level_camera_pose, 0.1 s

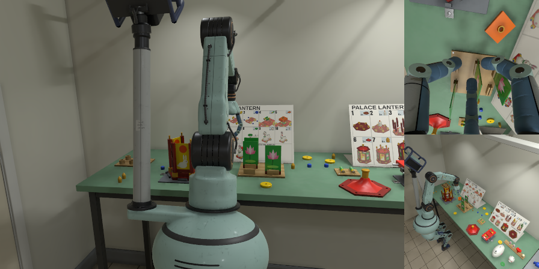R 107 298 1349, -2 100 -1, 56 2 83, 34, tips 0 -25 147, 21 12 146, -21 13 147. Base. Camera 1274, -1 21 98, 100 4 0
R527575587498600499556502583034t500500500i500500500m500500500 B500500500

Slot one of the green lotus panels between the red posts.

R534576588499600498543502590034t500499500
